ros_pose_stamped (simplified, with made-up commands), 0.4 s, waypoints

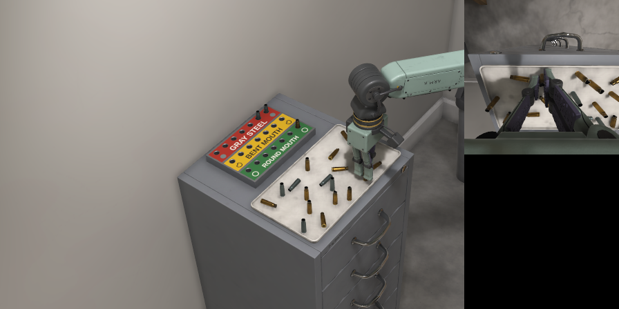R 583 -57 820, 0 0 -100, 0 100 0, 8. Base. Camera -59 950 1998, 54 -50 -68, -74 -66 -10
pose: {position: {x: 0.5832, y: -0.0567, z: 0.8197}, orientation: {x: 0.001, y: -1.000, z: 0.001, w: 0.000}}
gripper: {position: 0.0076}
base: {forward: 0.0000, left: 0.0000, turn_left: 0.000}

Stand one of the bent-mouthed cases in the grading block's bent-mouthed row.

pose: {position: {x: 0.6243, y: -0.0629, z: 0.8609}, orientation: {x: 0.001, y: -1.000, z: -0.001, w: -0.002}}
gripper: {position: 0.0060}
base: {forward: -0.0001, left: 0.0000, turn_left: 0.000}
